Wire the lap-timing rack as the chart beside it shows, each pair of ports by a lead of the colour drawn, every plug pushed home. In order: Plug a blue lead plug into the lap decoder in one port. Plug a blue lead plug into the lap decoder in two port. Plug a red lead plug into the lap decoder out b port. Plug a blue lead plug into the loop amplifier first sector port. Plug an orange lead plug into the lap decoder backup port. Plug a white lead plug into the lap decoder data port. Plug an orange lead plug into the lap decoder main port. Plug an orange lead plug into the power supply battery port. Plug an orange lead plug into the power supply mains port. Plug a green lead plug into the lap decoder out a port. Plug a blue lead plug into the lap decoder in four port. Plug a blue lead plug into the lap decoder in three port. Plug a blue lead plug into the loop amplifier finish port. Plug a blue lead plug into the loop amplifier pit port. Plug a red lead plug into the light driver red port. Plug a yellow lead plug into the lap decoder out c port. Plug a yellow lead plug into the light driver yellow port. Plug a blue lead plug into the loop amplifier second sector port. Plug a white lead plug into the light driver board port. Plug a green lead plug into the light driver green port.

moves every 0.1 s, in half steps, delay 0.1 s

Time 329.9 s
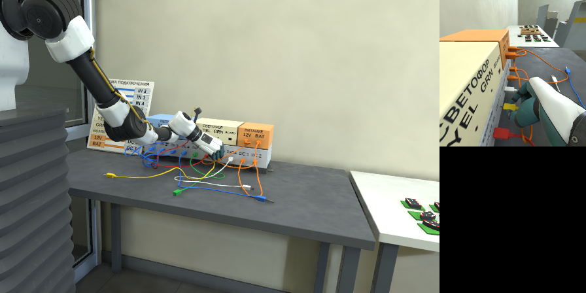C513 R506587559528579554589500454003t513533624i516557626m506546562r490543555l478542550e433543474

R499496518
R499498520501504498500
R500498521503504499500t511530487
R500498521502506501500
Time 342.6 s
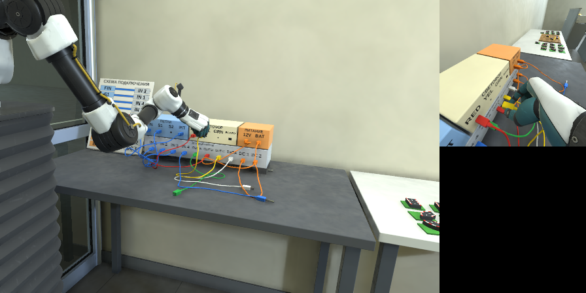C513 R488565556514581557597500476003t517533624i516558625m507545562r490543556l478542551e429547458

R499502506500506500500
Rt501521492i503481492
Rt501513496i502489497
Ri502489496
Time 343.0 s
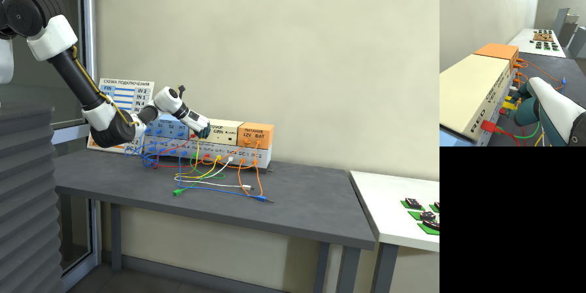C513 R488566558517581556596500471003t517533624i516558625m507545562r490543556l478542551e426546466

R496496500i502488496
R496494498t500512496i502487495
hold
hold
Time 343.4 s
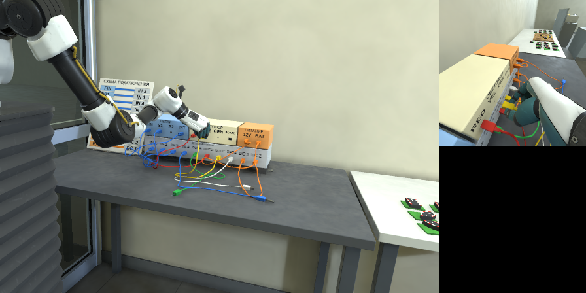C513 R488566558517581556596500471004t517533624i516559625m507545562r490543556l478542551e426546466

R496496498
hold
hold
R500500504500506500500
R501502512500508500500
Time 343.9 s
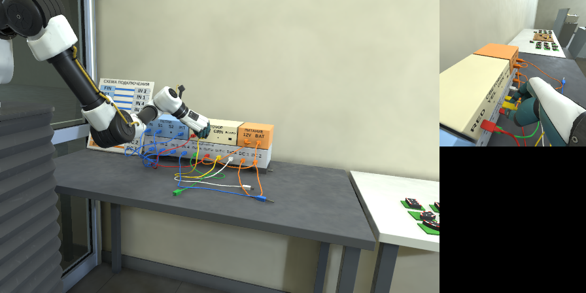C513 R488566558517581556596500471004t517533624i516559625m507545562r490543556l478542551e426546466

R501500514500506500500
R501498512
R500496509
R501496507501502498500
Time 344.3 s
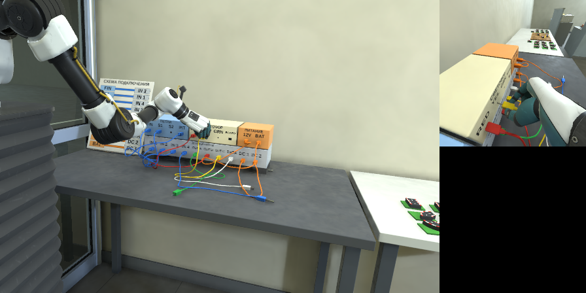C513 R489567561519581555595500467004t517533624i516559625m507545562r490543556l478542551e424545470

R502496505501508498500
R499496506500512500500
Rt501514495i502486495
R498496504500504500500t502517494i503483494
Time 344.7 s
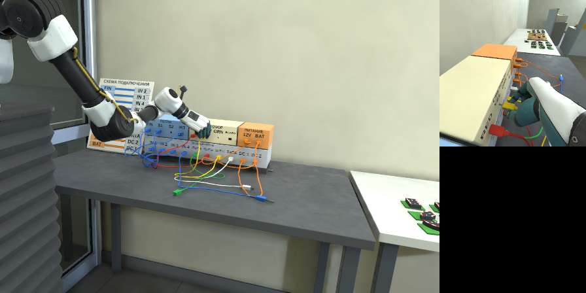C513 R490567562522581554593500462004t516533624i516559625m507545562r490543556l478542551e423544473

Rt503520493i504481492
Rt503522492i504478491
Rt504524491i504475489
Rt504528488i503470485
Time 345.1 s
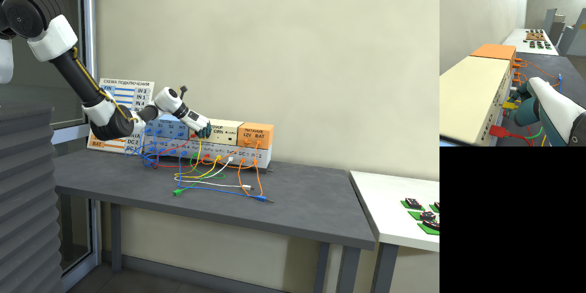C513 R490567562523581553592500461003t516534624i519559626m507545562r490543556l478542551e423543474

R496496503500504500500t505530487
R497496501500510500500t506530486i506470485
R498496504501512498500
R500498509501512498500
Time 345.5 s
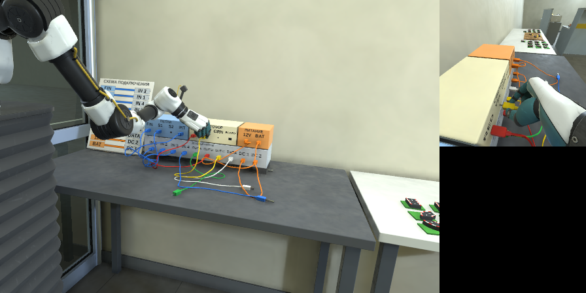C513 R490567563524581553591500458003t515534624i516559625m507545562r490543556l478542551e422543476

R501496512500514500500
R501496514500514500500
R501498514500514500500
R500498516502512501500
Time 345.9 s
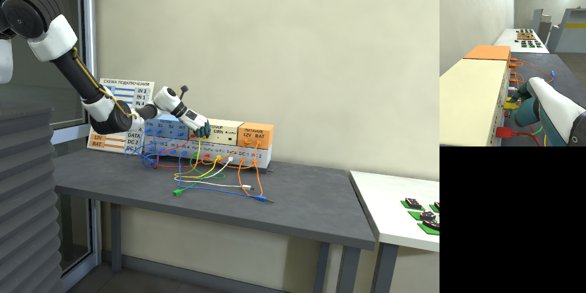C513 R490567564530582549586499449002t513535623i516559625m507545562r490543556l478542551e420540481

R500496516503508499500
R501498519t511528487
R501498519500504500500
R501498519500506500500
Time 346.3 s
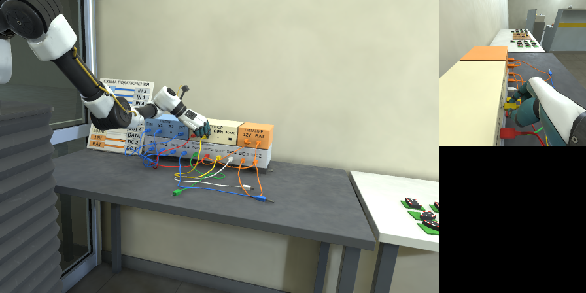C513 R490567565533581548583499444002t512536623i516560626m507545562r490543556l478542551e419538484

R501498514
R500496513503502499500t513528488
hold
hold
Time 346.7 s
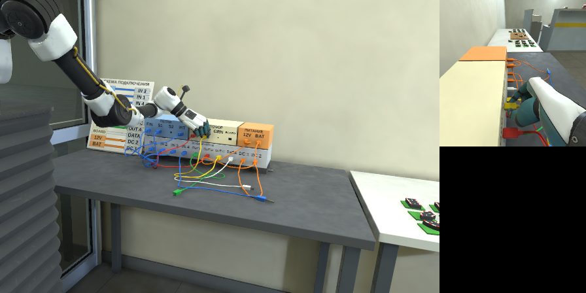C513 R490567566534581547581499441001t511537623i516560626m507545562r490543556l478542551e419536487

R499496506t512522491i505474489
R498496499t505509498i502490497
R498496499t500499500i500501500
Rt500497500i500503500
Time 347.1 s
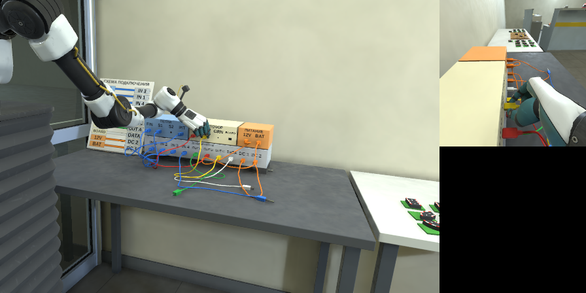C513 R490567566534581547581500442003t511535623i516561626m507545562r490543556l478542551e419537486

Rt500496500i499504500
Rt503490500i500507499m500500502r500500503l500500502
R497496496t503492501i500506499m500498507r500499504l501498505
Ri500503500m500499505r500496505l501497504
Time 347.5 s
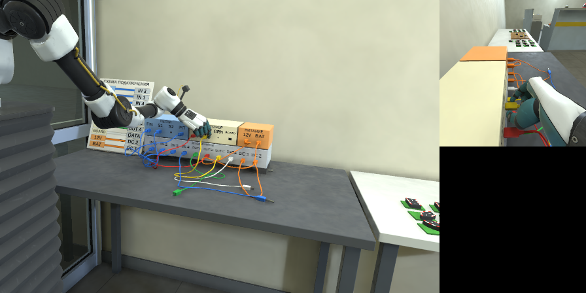C513 R490567566534581547581500442013t512528623i515568625m507545564r490543558l478542552e419537486

Rt502498501m499499508r500498505l500498504
Ri500499500r500501504l500500503
R497496496m500500505r500501503l500500503
R500496496r500500502
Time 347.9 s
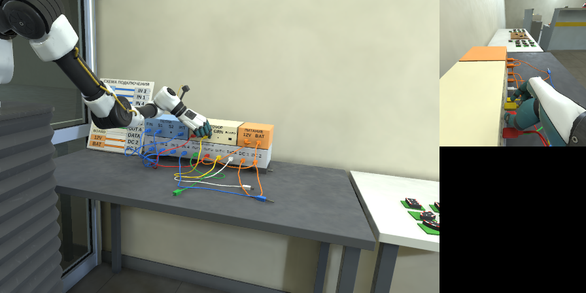C513 R490567566534581547581500442016t514525624i515569626m506543573r490541564l478540558e419537486

hold
Rr500499501l501500501
R496494498
hold
